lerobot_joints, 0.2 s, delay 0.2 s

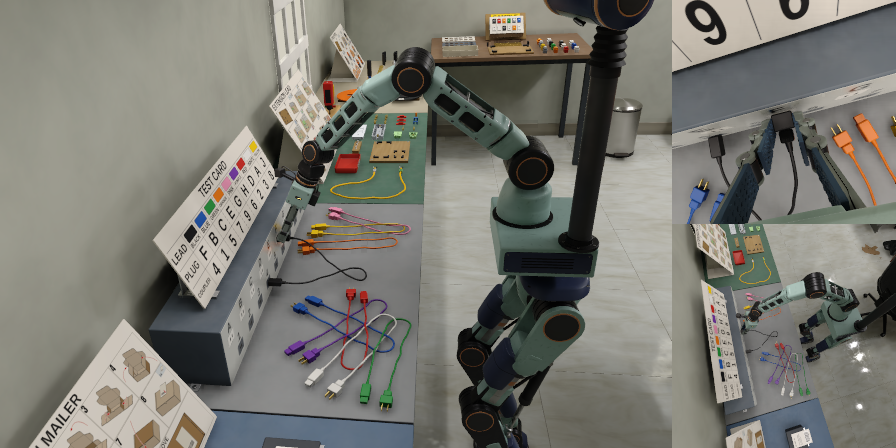R joints -3 45 -14 93 37 21 -36, 686 -64 123, 44 0 -90, -1 -100 -1, 26. Torso joints 387. Base. Camera 260 1380 968, 16 -86 -48, -99 -15 -7
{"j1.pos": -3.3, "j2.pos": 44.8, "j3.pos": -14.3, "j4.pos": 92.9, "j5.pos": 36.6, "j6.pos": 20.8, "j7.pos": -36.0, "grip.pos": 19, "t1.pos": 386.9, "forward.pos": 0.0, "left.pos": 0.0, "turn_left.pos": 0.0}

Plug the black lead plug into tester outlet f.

{"j1.pos": -3.3, "j2.pos": 44.5, "j3.pos": -14.3, "j4.pos": 93.3, "j5.pos": 36.6, "j6.pos": 20.5, "j7.pos": -36.1, "grip.pos": 26, "t1.pos": 387.0, "forward.pos": 0.0, "left.pos": 0.0, "turn_left.pos": 0.0}
